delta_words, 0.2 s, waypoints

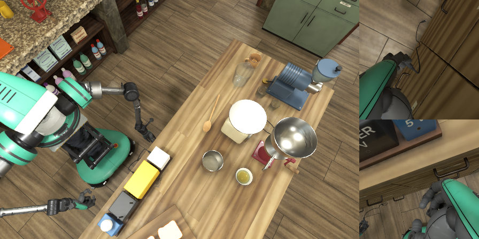R -488 1279 54, 34 59 73, 35 64 -68, 10, tips 17 29 106, 17 65 108, 7 44 74, -10 40 66, -21 39 59. L -176 1635 450, 60 35 -73, 7 -92 -38, 96, tips 15 36 106, 22 -130 107, 3 -130 108, -13 -131 104, -31 -125 83. Base. Camera 2203, 1 93 37, 100 -1 0

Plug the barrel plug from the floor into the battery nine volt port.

R right 0 tipaway 0 L left 51 down 2 near 64 tipnear 2 cw 21t501501500i478505498m522503498r500500500l500500501 B500500500
